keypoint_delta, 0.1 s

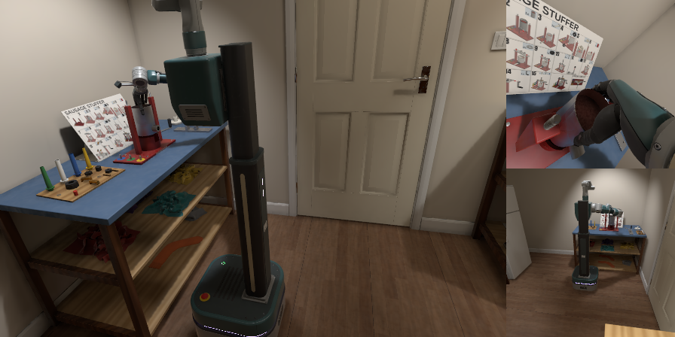R -621 362 1577, -6 99 12, -48 -14 87, 96, tips 16 -8 124, 22 106 123, 4 104 126, -12 101 122, -27 99 105. Base. Camera 1349, -3 43 90, 100 7 0

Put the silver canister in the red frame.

R499498493495500519505499493t496536500i497473504m501480499r503490501l500501499 B500500500
